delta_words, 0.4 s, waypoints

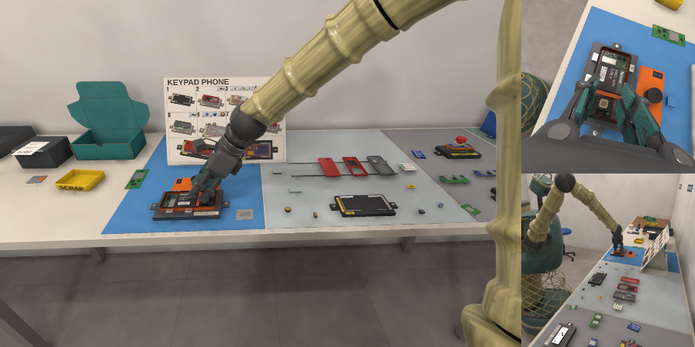R -160 409 537, -58 81 -3, -4 0 100, 38. Base. Camera 470, 0 56 83, 100 0 0

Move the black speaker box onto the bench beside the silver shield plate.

R down 9 tipaway 0 B500500500
